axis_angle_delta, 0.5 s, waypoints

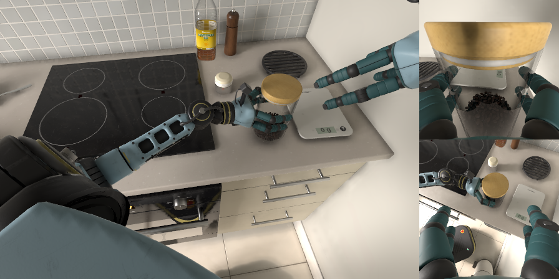R 504 30 1225, 22 58 -79, 93 -36 0, 112, tips 19 -66 131, 19 66 131, -19 66 131, -19 -66 131. L 583 157 1014, 76 -64 -12, -65 -76 -1, 92, tips 19 53 132, 19 -55 132, -19 -55 132, -19 53 132. Camera 114 44 1470, 48 35 -80, 59 -81 0

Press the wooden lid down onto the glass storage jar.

right position: 0.0 0.0 0.0; rotation: -0.79 0.60 0.17 0.2; thumb: 0.0 0.1 0.0; index: 0.0 0.0 0.0; middle: 0.0 0.0 0.0; ring: 0.0 0.0 0.1
left position: -0.1 0.1 -1.4; rotation: 0.14 0.73 0.67 0.2; gripper: 7.7; thumb: 0.0 -3.5 -0.2; index: 0.0 5.8 -0.9; middle: 0.0 5.8 -0.9; ring: 0.0 -5.6 -1.0
